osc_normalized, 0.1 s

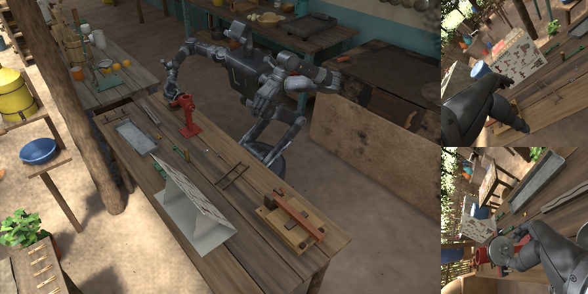R 454 -195 209, 1 100 -8, 82 -6 -57, 43, tips 15 18 124, 24 76 125, 6 76 125, -10 40 66, -21 39 59. L 351 454 398, 0 0 -100, -100 0 0, 96, tips 15 12 123, 21 -106 124, 4 -106 125, -13 -107 122, -28 -104 102. Base. Camera 1117 1250 1171, -41 -62 -67, -81 59 -5

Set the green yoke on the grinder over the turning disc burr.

[-0.026, -0.024, 0.059, -0.182, -0.041, 0.013, 0.26, -0.002, 0.006, -0.001, -0.001, -0.012, -0.001, 0.000, -0.008, -0.001, 0.000, 0.000, 0.000, 0.000, 0.000, 0.000, -0.001, 0.002, -0.001, 0.000, 0.000, 0.000, -1.00, 0.000, 0.000, 0.000, 0.000, 0.000, 0.000, 0.000, 0.000, 0.000, 0.000, 0.000, 0.000, 0.000, 0.000, 0.000, 0.000, 0.000, 0.000]
